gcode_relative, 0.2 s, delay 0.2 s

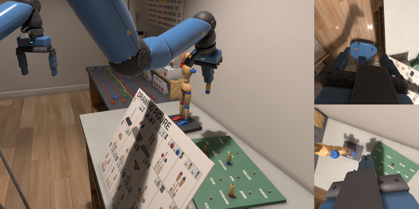R 543 -601 1046, 34 -25 -91, -60 -80 0, 4. L 512 13 1061, 0 0 -100, 0 -100 0, 94. Base. Camera -329 -408 1325, 91 0 -41, 1 -100 3

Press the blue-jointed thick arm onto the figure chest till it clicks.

T1 G91 G1 X20.5 Y15.0 Z33.6 A-0.1 B0.0 C5.3 S0.0
